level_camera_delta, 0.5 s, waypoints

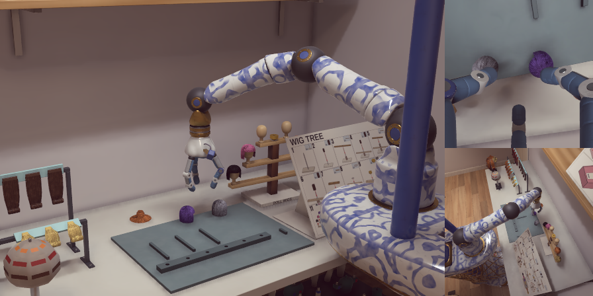R -56 621 1607, 2 100 -1, -99 2 15, 56, tips 0 -36 146, 31 18 146, -31 18 147. Base. Camera 747, 0 30 95, 100 -1 0

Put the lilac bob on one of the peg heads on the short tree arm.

R459538493500480503499t500500500i500500500m500500500 B500500500
